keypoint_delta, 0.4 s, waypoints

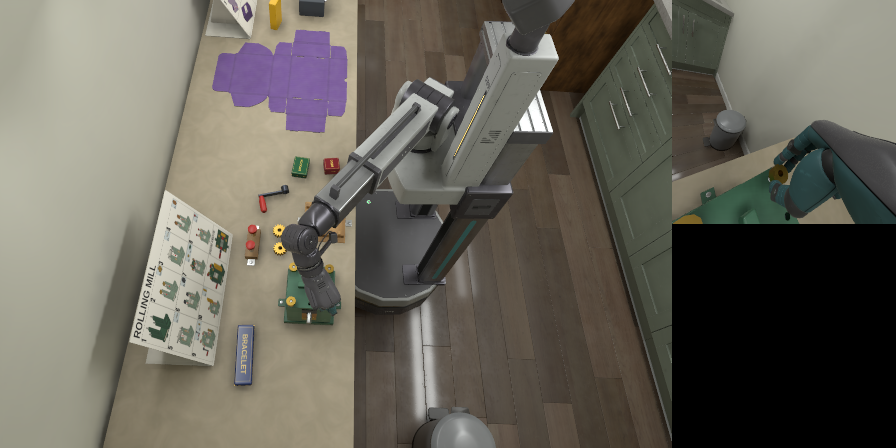R 54 1179 390, 4 100 1, 52 -1 -85, 18, tips 15 30 122, 24 63 123, 6 64 123, -8 29 64, -17 31 57. Base. Camera 1370, 6 88 47, 100 -6 0

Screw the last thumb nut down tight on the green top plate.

R500507501507500487492500512t501513496i499495499m500493498r500499499l500500501 B500500500
